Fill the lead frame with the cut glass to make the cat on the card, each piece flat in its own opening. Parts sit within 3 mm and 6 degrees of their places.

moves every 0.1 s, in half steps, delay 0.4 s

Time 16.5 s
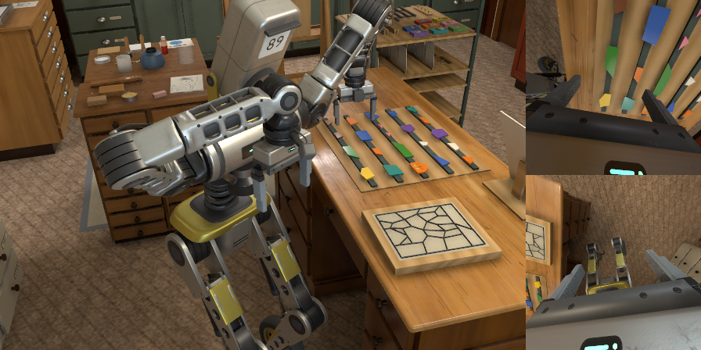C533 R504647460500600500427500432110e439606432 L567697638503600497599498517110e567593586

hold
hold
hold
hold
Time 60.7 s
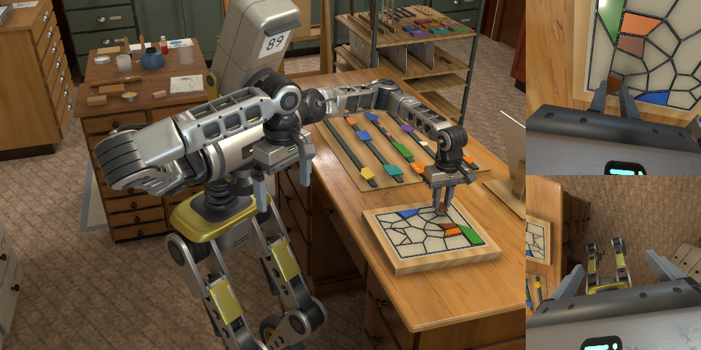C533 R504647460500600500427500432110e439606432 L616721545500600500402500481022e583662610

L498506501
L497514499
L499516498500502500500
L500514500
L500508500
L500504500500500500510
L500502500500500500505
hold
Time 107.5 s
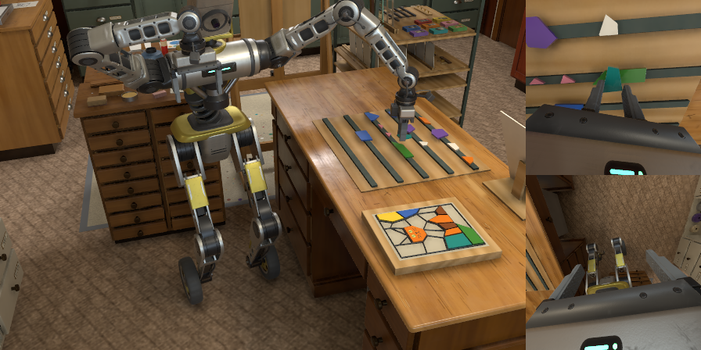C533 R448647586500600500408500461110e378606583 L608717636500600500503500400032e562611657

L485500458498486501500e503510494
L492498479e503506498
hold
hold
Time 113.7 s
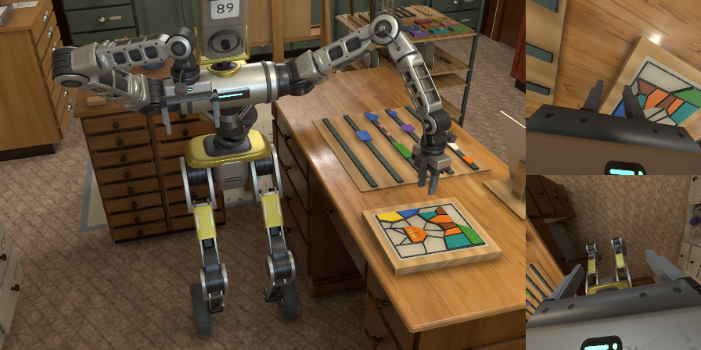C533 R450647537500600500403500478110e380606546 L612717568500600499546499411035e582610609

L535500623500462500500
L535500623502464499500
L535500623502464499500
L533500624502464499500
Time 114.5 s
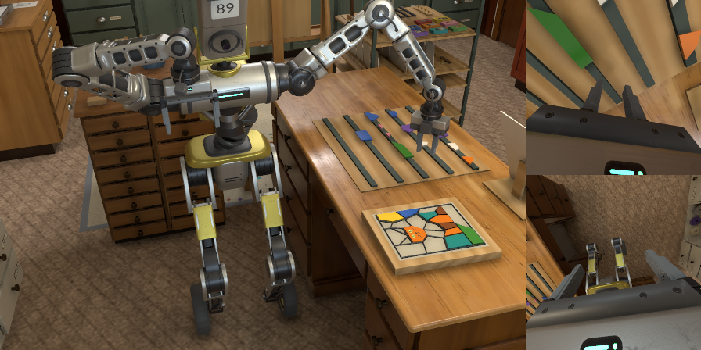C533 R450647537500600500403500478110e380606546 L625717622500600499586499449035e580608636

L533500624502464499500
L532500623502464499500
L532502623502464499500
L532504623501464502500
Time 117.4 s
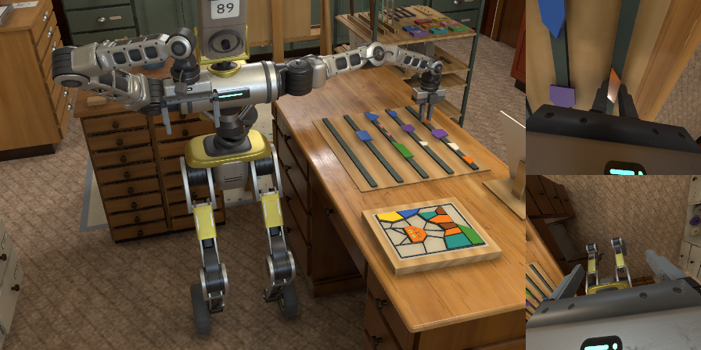C533 R450647537500600500403500478110e380606546 L644728692500600500598500518018e582650663

L500472496e491476512
L492466479500508500500e484446516
L486466452500518500500e481426516
L482468420500530500500e478414506
L475472397500538500500e480418498
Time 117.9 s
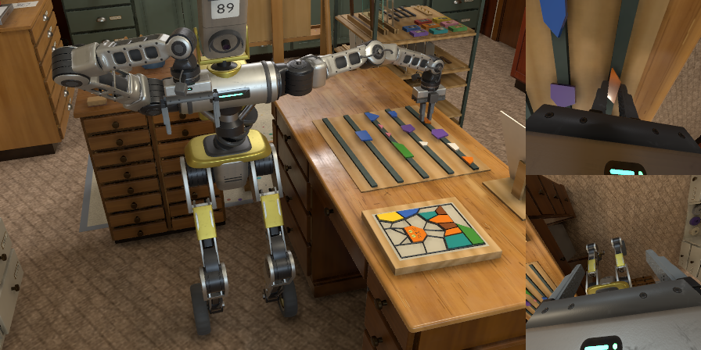C533 R450647537500600500403500478110e380606546 L644725692500600500598500518018e581648665

L470482381500540500500e483432491
L468494373498540501500
L466500370498542501500
L467500371498542501500
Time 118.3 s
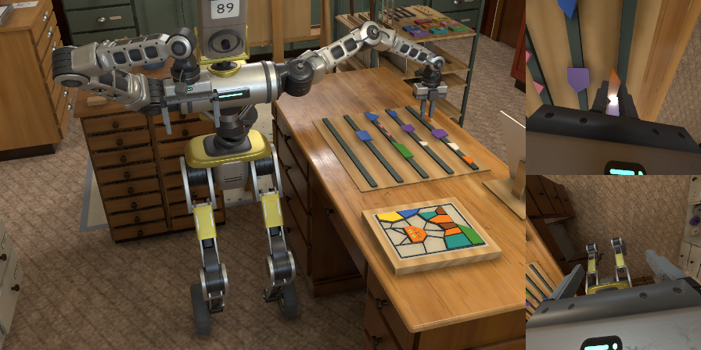C533 R450647537500600500403500478110e380606546 L640718676500600501600500498018e577630666

L467500371498540501500e508482477
L467502371498540501500e514494476
L467502371498540501500
L467502371500540500500
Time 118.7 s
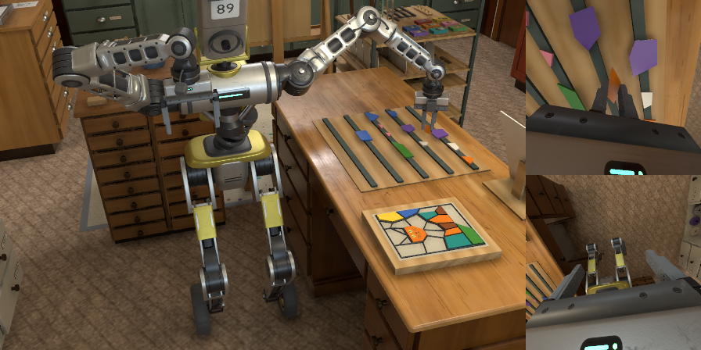C533 R450647537500600500403500478110e380606546 L634717649500600501594500467018e576620661

L467500371500542500500
L466500374498542501500e528526468
L466500374498540501500e531538466
L467500371500540500500e536552458
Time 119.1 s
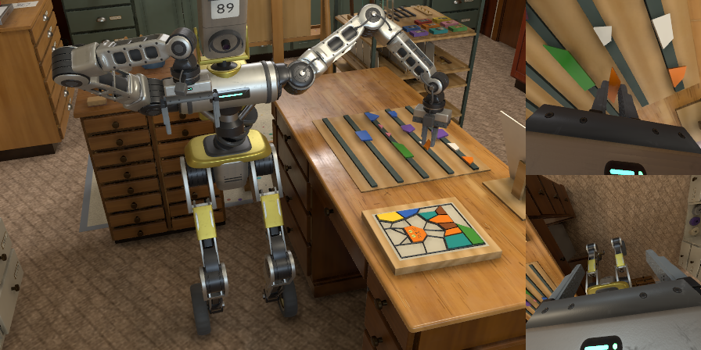C533 R450647537500600500403500478110e380606546 L627717620500600501580500440018e580619654

L468502373500540500500
L470502372500540500500
L470502372498540501500
L469504375497540499500
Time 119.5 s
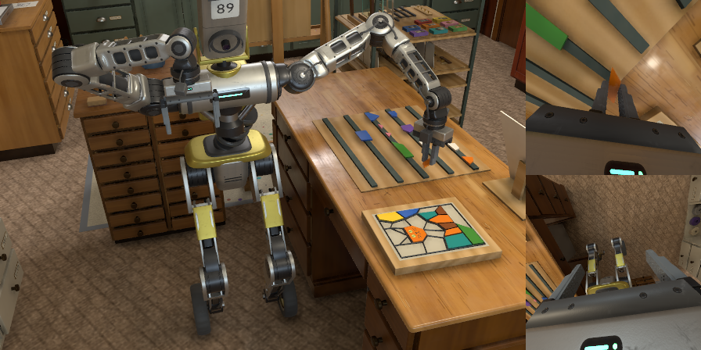C533 R450647537500600500403500478110e380606546 L620717593500600501558501418018e587627646

L470510385499534498500
L475516401499526498500e496602417
L480518426499516498500
L487512450499510498500
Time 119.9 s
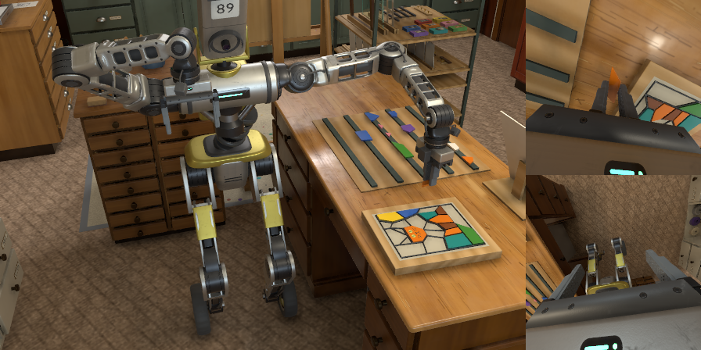C533 R450647537500600500403500478110e380606546 L613718565499600500530501405018e594651633

L493508476
hold
hold
hold
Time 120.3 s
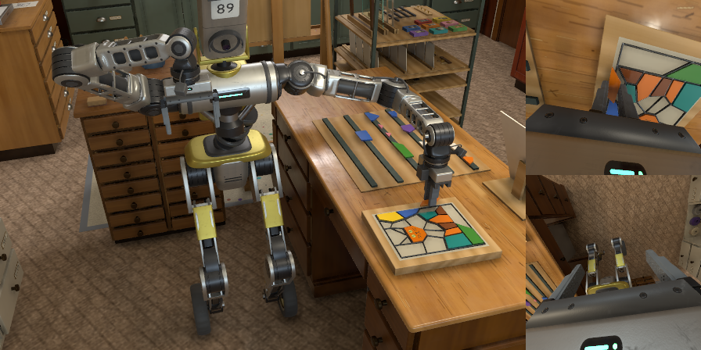C533 R450647537500600500403500478110e380606546 L609721548500600500517500401018e593668619

hold
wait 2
L500504500
L498508501
L498510501
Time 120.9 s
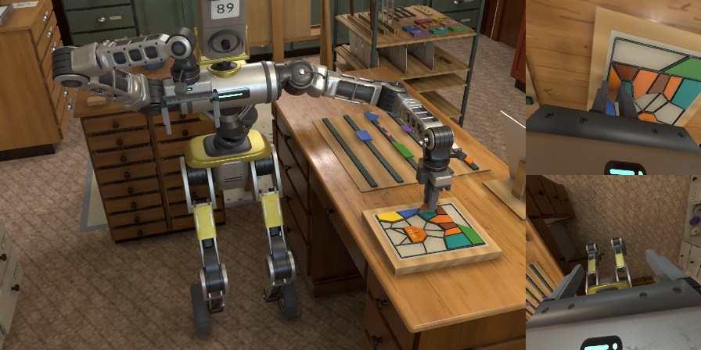C533 R450647537500600500403500478110e380606546 L609721547500600500516500401018e592668618

L500508500
L500506500
L500504500500500500510
L500500500500500500505
hold
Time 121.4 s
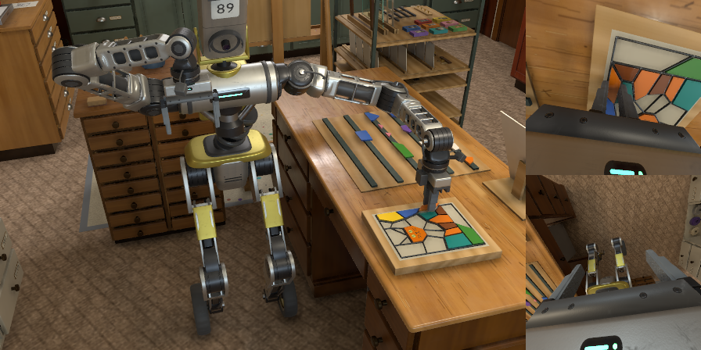C533 R450647537500600500403500478110e380606546 L609723548500600500516500401018e592669618

hold
hold
hold
hold
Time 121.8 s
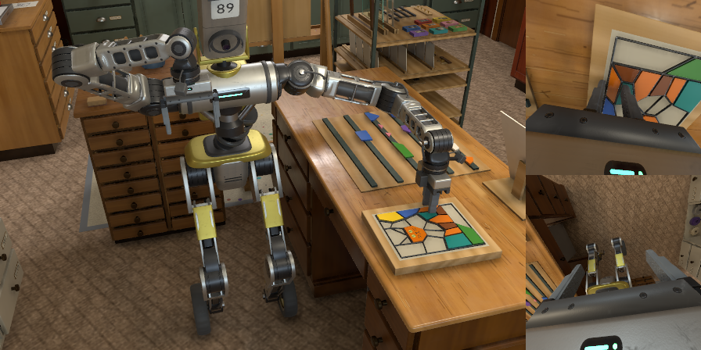C533 R450647537500600500403500478110e380606546 L609724548500600500516500401023e592669618

hold
L500488500
L500474504500502500500
L502472524500508500500
L504480551500516500521
L508488581501524502500
L511490602501532502500
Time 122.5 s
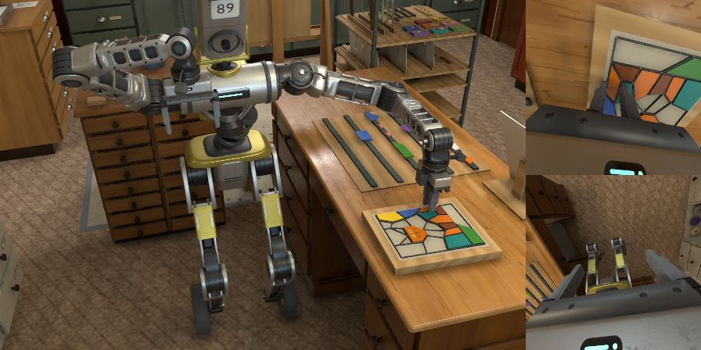C533 R450647537500600500403500478110e380606546 L609721548500600500516500401023e593668618

L511494619500536500500
L512498627500536500500e469354574
L512498632501534502500
L515498633501534502500
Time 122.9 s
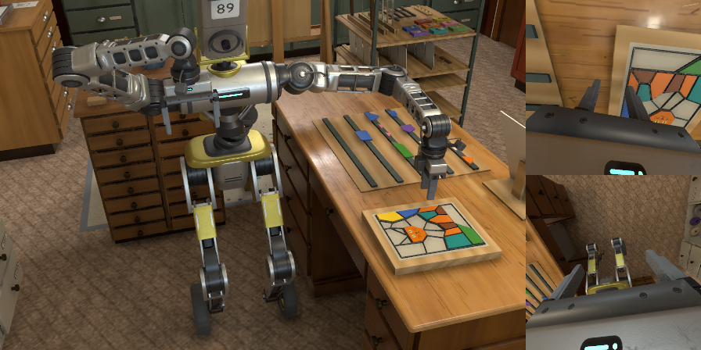C533 R450647537500600500403500478110e380606546 L610718564500600500499500400044e594652633

L515500633501536502500
L514500631501536502500
L512500632501536502500e454470559
L510500633500536500500e451482563
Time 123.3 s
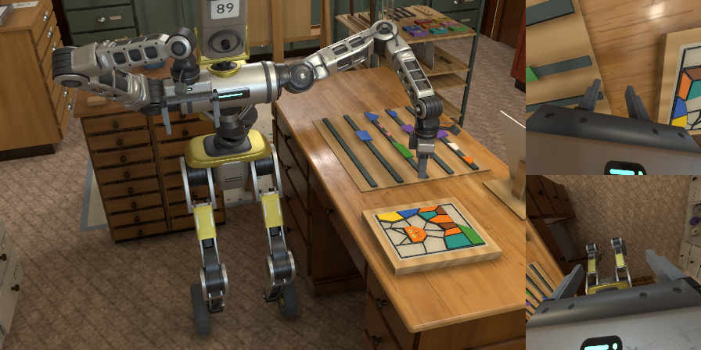C533 R450647537500600500403500478110e380606546 L613717592500600500473500404044e585625647

L507500632500536500500e450488561
L505500631503536501500e451496559
L503500632503536501500
L506500633501536502500
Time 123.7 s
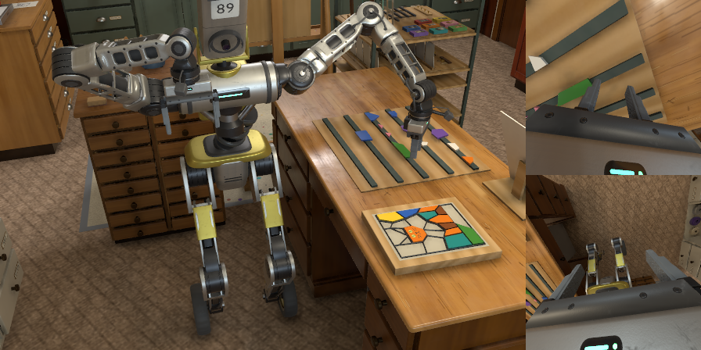C533 R450647537500600500403500478110e380606546 L615717621500600499448500414044e575617660

L506498633500536500500
L505500631502536499500
L505500631502536499500e458536547
L505500631501536502500e470534536
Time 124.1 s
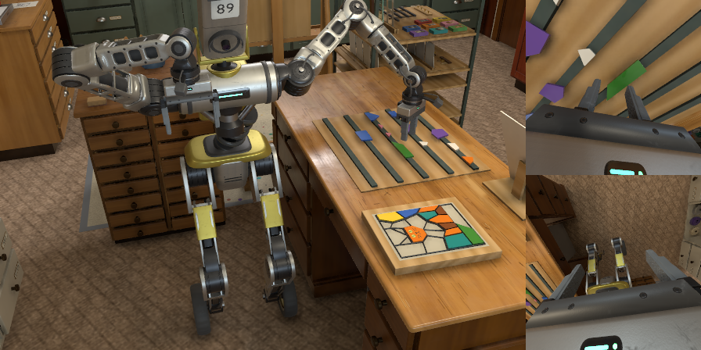C533 R450647537500600500403500478110e380606546 L616717650500600500428500431044e564618673

L505502631501536502500e490518515
L505504629502536499500e506514503
L506506617502532499500e507530508
L505510601502524499500e505546513
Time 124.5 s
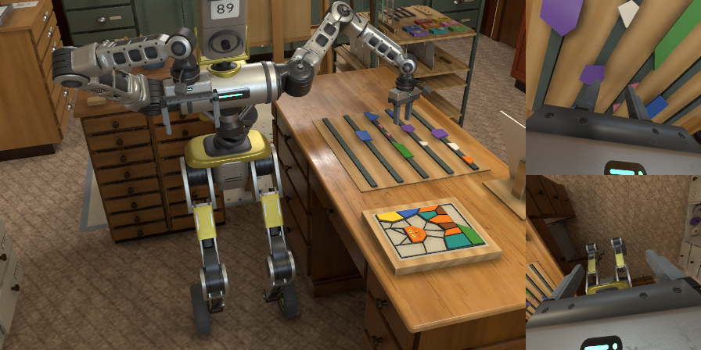C533 R450647537500600500403500478110e380606546 L616717678500600499412499452044e555625683

L504510574500516500500
L502508547
L501504522502504499500
L502502508
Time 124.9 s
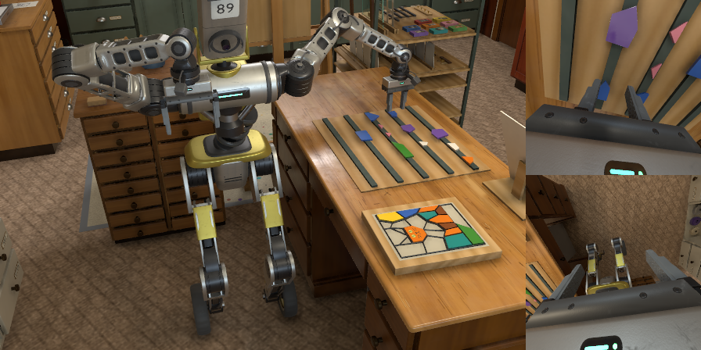C533 R450647537500600500403500478110e380606546 L617719704500600500404500473044e556631685

hold
hold
hold
L502516499500496500500
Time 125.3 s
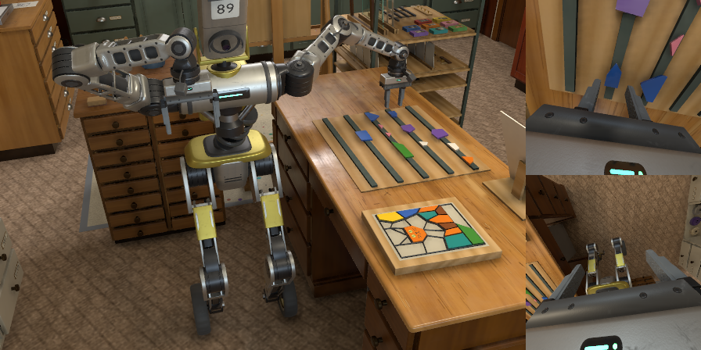C533 R450647537500600500403500478110e380606546 L617720710500600500403500477044e556635685

L503534501500494500500
L501538502
L500530500500498500500
L500518500
hold
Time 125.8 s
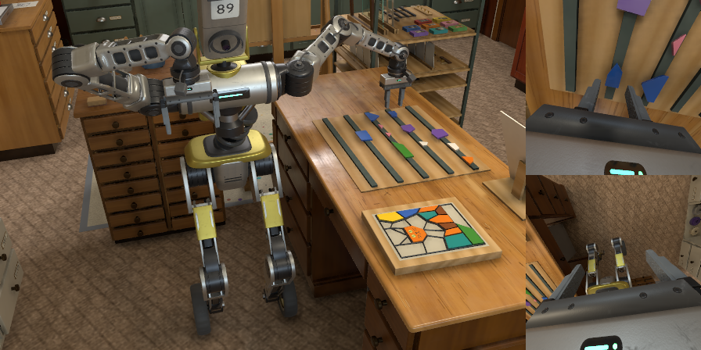C533 R450647537500600500403500478110e380606546 L618722710500600500403500475044e557638685

hold
L500500500500500500481
hold
hold
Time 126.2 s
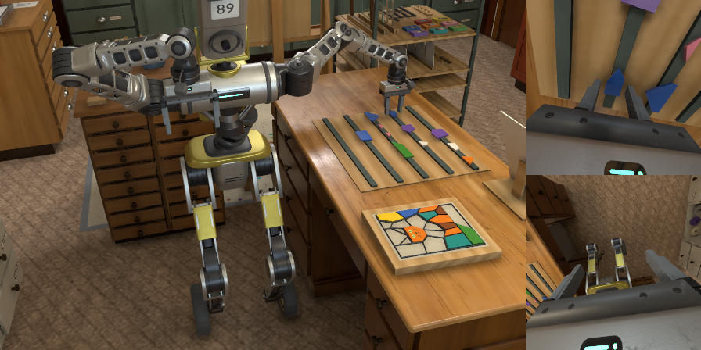C533 R450647537500600500403500478110e380606546 L618728711500600500403500474044e558641685

hold
L500500500500500500497
hold
hold
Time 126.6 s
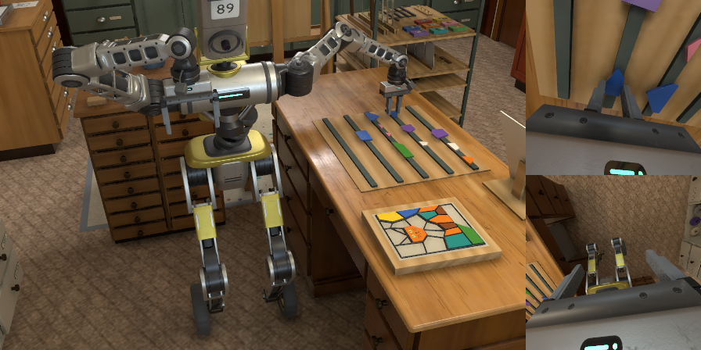C533 R450647537500600500403500478110e380606546 L618728711500600500403500474028e558641685

L500484500
L500470496500502500500
L498464476500506500500
L499466450500512500500
L497470423500520500500
L497474403500526500500
L496484386500530500500e511436468
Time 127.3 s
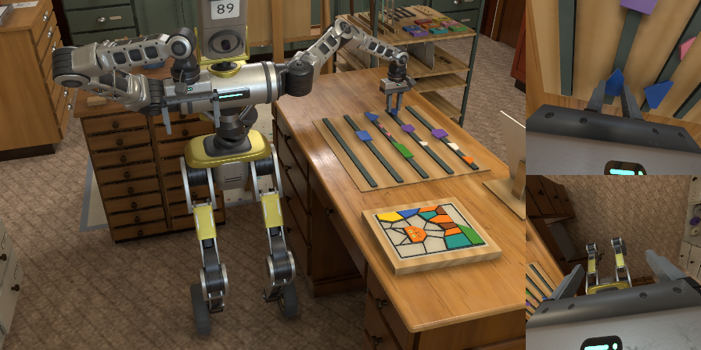C533 R450647537500600500403500478110e380606546 L618723708500600500403500476028e557636685

L496492377500530500500
L493500372498530501500
L493500372498530501500
L495500376498530501500
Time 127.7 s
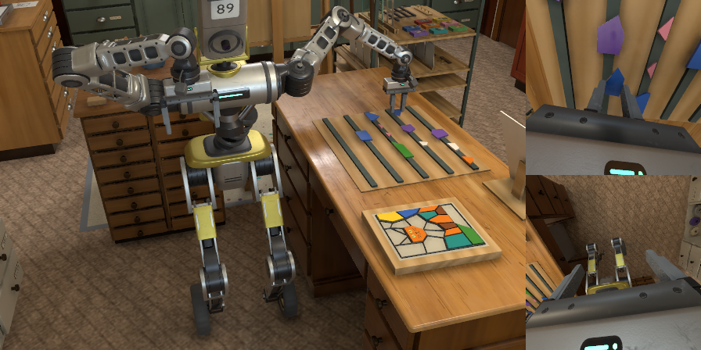C533 R450647537500600500403500478110e380606546 L617717688500600501400500494028e557623681

L497500375498530501500
L496500373500528500500
L494500374500528500500e537498460
L494502374498530501500e540508461
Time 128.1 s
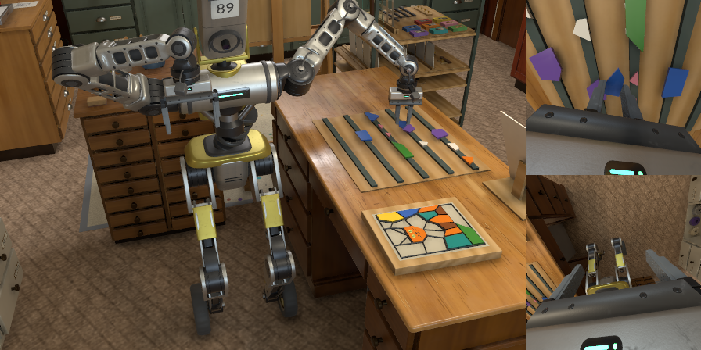C533 R450647537500600500403500478110e380606546 L616717661500600500401500517028e562616673

L497500375498530501500e543514459
L494500374500530500500e544520456
L492500375500528500500
L483500376500528500500
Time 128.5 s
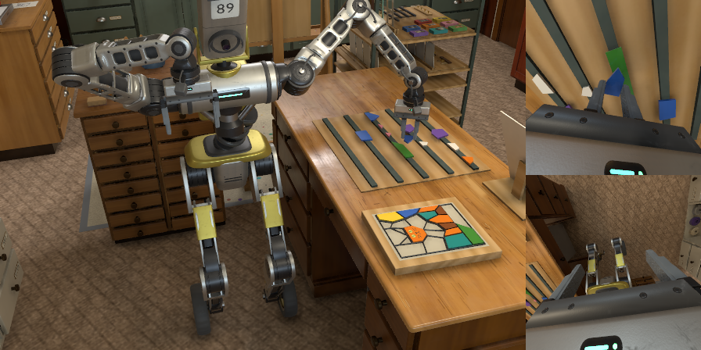C533 R450647537500600500403500478110e380606546 L615717633500600500407500538028e571615664

L477500377497530499500
L466502378497530499500
L461500381500528500500
L457500382500528500500
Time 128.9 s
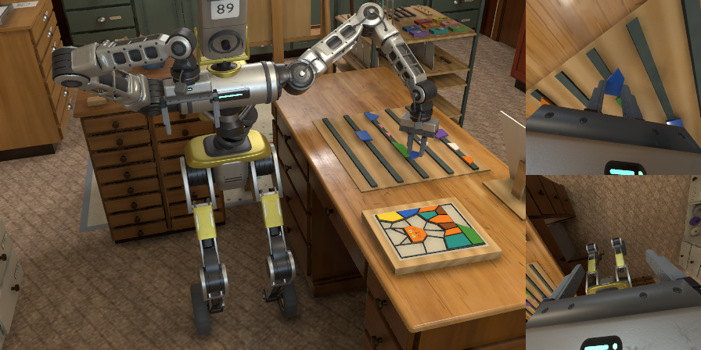C533 R450647537500600500403500478110e380606546 L613717606499600501418499557028e580620654

L455500383498530501500
L453500384497530499500
L455500383499528498500
L455502383500528500500e504636403
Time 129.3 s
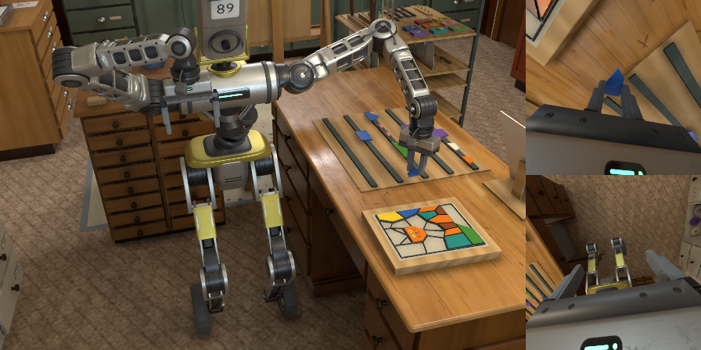C533 R450647537500600500403500478110e380606546 L606717580500600501433499574028e589633643

L453506384500528500500e490604390
L456510392499526498500
L461516409499520498500
L472518435500512500500
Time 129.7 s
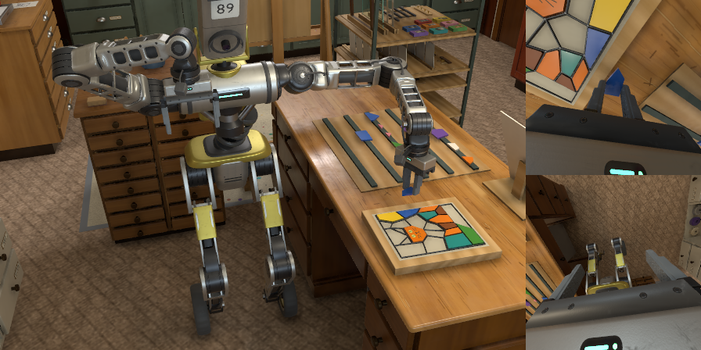C533 R450647537500600500403500478110e380606546 L596718555499600501450499587028e594661626

L483514459500506500500
L491508480
L496502493
hold
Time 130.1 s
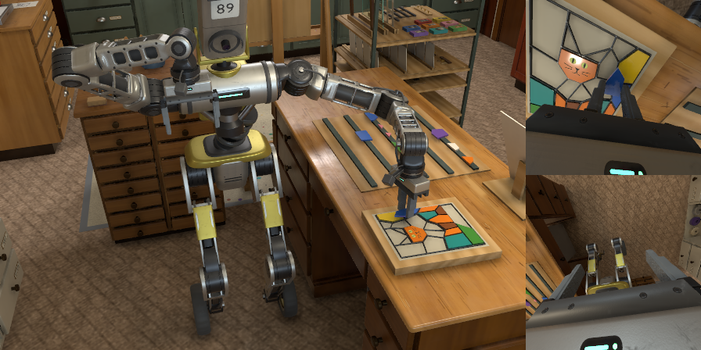C533 R450647537500600500403500478110e380606546 L588720535500600501464499593028e589673606

hold
hold
hold
hold
L500506500500502500500
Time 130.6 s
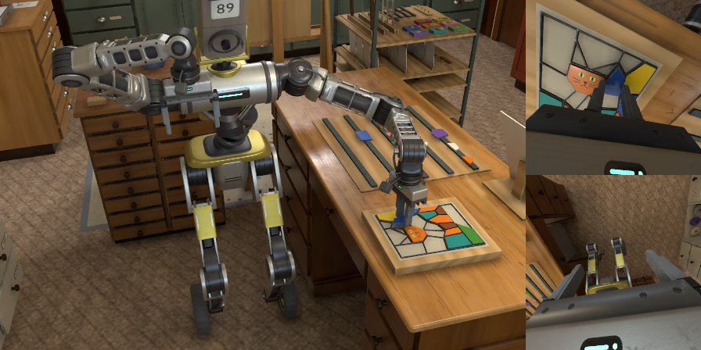C533 R450647537500600500403500478110e380606546 L587721532500600500465500594028e588674604

L501510502
L501512502
L500510500
hold
L500502500500500500505
hold
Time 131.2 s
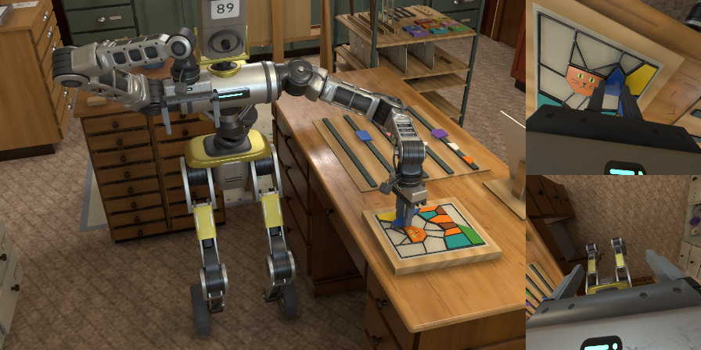C533 R450647537500600500403500478110e380606546 L587723532500600500466500594028e588675604

hold
hold
hold
hold
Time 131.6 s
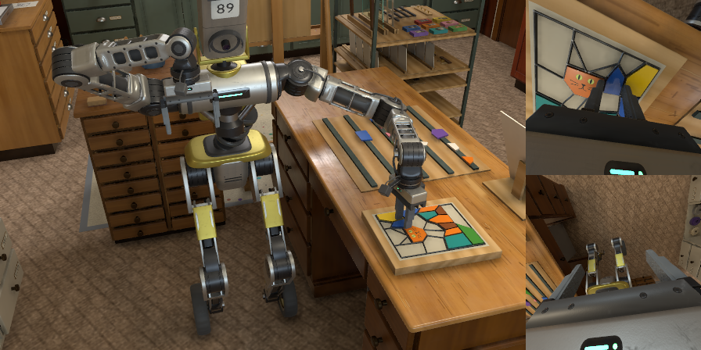C533 R450647537500600500403500478110e380606546 L587724532500600501466499594033e588675604

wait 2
L500486500
L502474503500498500500
L508474521500494500500
L516480544500488500530
L530486571500480500500
L536490590498474501500
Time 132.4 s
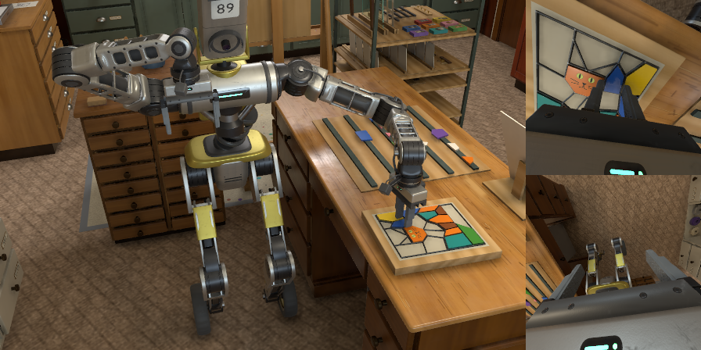C533 R450647537500600500403500478110e380606546 L587721532500600500465500594033e589674604

L542494605500472500500
L546498612501472502500
L545500613501472502500
L546498615501472502500
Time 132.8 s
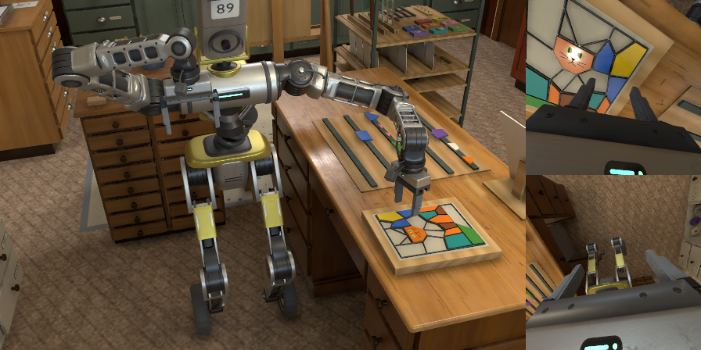C533 R450647537500600500403500478110e380606546 L593718547500600500452500588063e593666619

L546498615500472500500
L547498616500472500500e463406556
L544500616500470500500
L541500618500470500500
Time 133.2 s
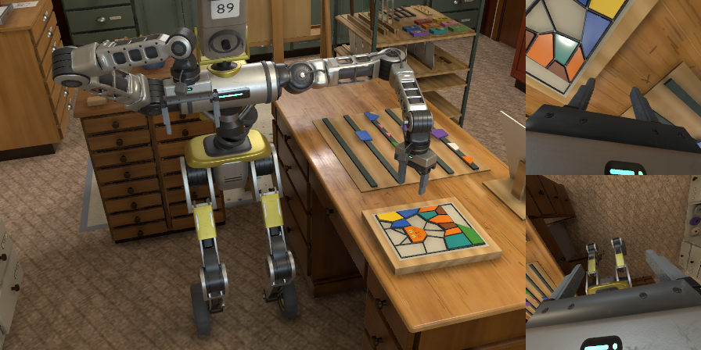C533 R450647537500600500403500478110e380606546 L602718571500600500435500576063e592641639

L533500620501472502500
L525500619501472502500
L517500622502472499500
L509500622502472499500
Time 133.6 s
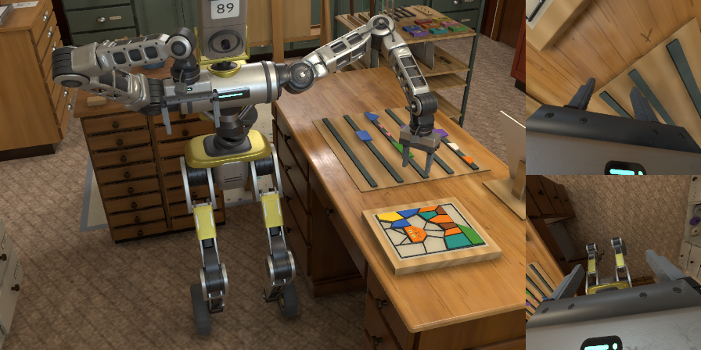C533 R450647537500600500403500478110e380606546 L611717597500600500420500559063e583623650

L497500622500472500500
L490500622500472500500
L482500621500472500500e449490548
L478500621501472502500e447494549
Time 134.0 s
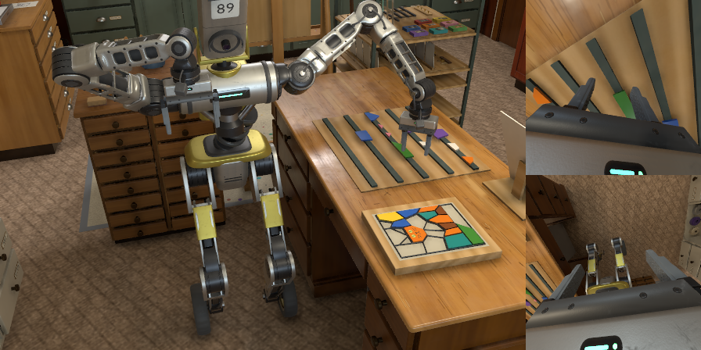C533 R450647537500600500403500478110e380606546 L615717623500600500409500541063e574615659

L474500622501472502500e447496545
L473500620503472501500e450496538
L472500618502472499500e463488519
L472500618500472500500e480482502
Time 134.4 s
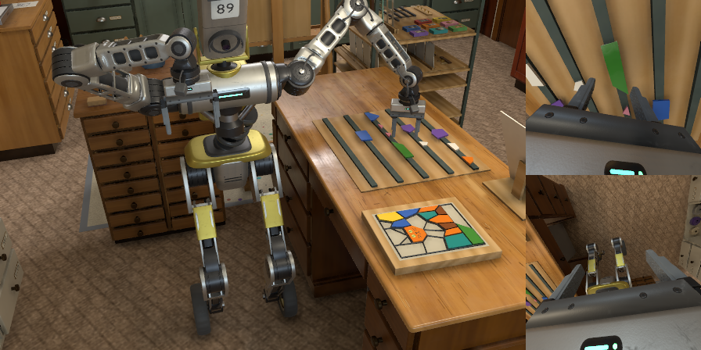C533 R450647537500600500403500478110e380606546 L611718650500600499402500521063e563613670

L471500621501472502500e491486496
L473502620501472502500e499498498
L477508608502476499500e505508501
L479512591502482499500e508516507
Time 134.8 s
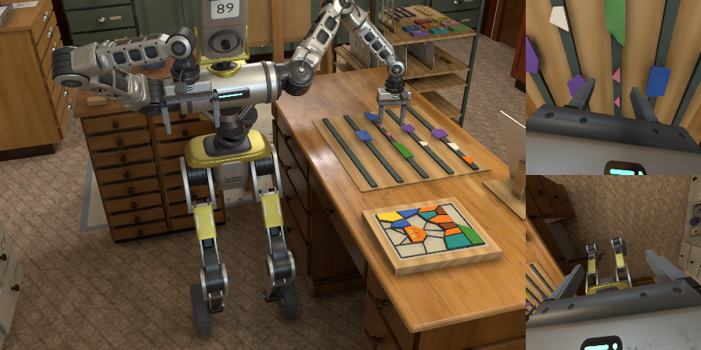C533 R450647537500600500403500478110e380606546 L605718676500600499400500499063e555611675

L485512566500488500500e503518510
L491508544500494500500
L496504521
hold
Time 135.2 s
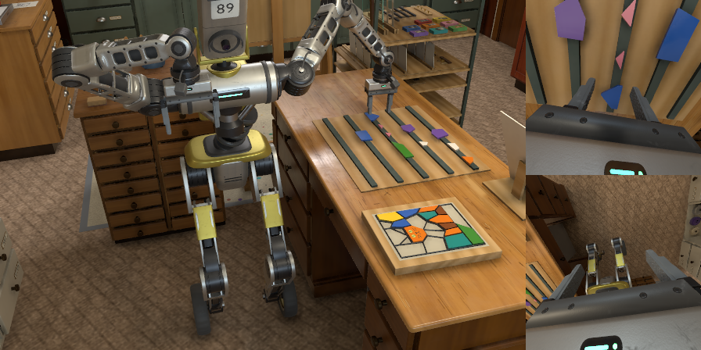C533 R450647537500600500403500478110e380606546 L599719699500600500402500481063e555612676

hold
L500500500
hold
hold
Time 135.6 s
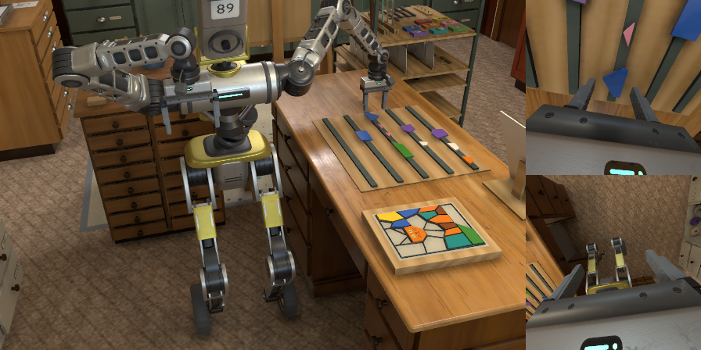C533 R450647537500600500403500478110e380606546 L598720705500600499402500479063e555614677

L500516500500498500500
L502532499
L502536499
L500530500
L500518500
hold
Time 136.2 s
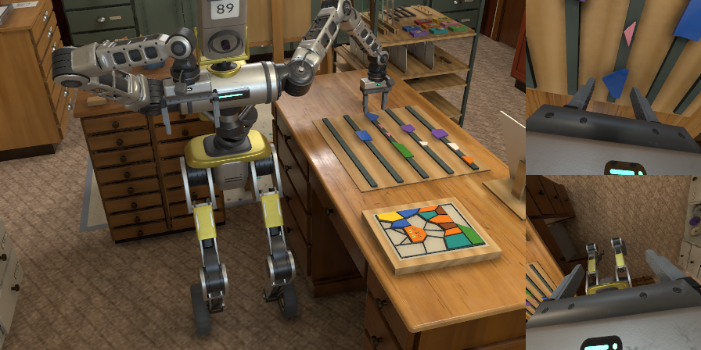C533 R450647537500600500403500478110e380606546 L598724705500600499402500478063e556617678

hold
L499500498500498500481
hold
L500500500
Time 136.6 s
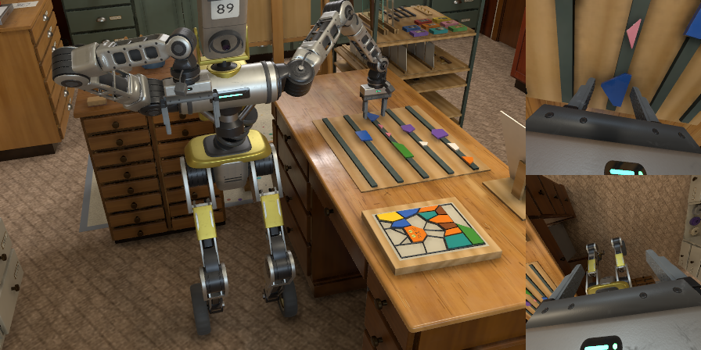C533 R450647537500600500403500478110e380606546 L598728705500600500402500478063e557619679

hold
hold
hold
L500484500
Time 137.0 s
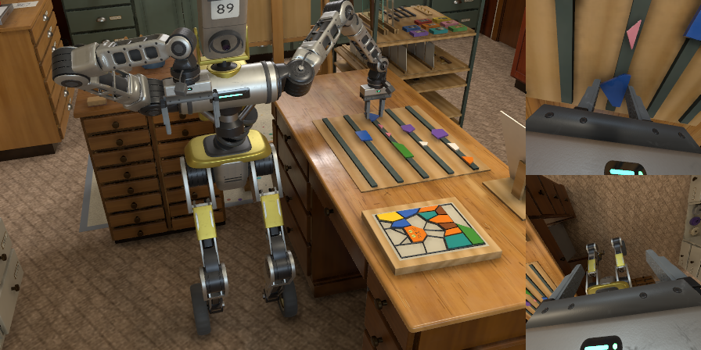C533 R450647537500600500403500478110e380606546 L598728705500600500403500477045e557619679

L501470497
L505464476
L512466449
L517470421
L522474399500502500500
L527484383
